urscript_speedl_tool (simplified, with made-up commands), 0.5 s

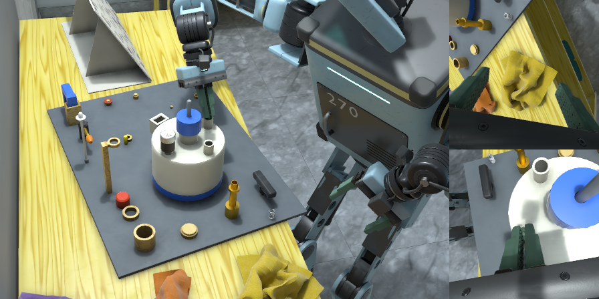R 13 903 1145, 22 86 -45, -89 0 -45, 5. L 314 879 811, -46 85 26, 74 52 -42, 90. Base. Camera 1911, 4 67 74, 100 -6 0

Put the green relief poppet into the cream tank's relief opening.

right: speedl(in_tool([0.009, 0.001, -0.017, 0.00, 0.00, 0.00]), a=5)
right: rq_move(209)
left: speedl(in_tool([0.000, 0.000, 0.000, 0.00, 0.00, 0.00]), a=5)
left: rq_move(46)
set_base([0.000, 0.000, 0.000])
